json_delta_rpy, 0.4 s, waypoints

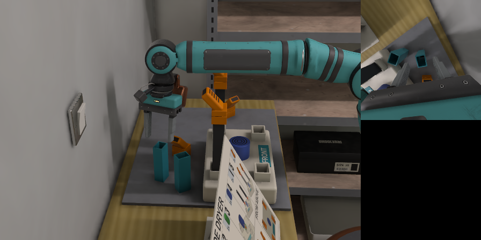R 791 -106 160, 9 14 -99, 84 -54 0, 60. Base. Camera 892 1083 873, -12 -86 -49, -99 15 -2

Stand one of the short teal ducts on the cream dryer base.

{"arm": {"position": {"x": 0.8, "y": 0.8, "z": -23.9}, "grip": 0.51}, "base": {"forward": 0.0, "left": -0.1, "turn_left": 0.0}}
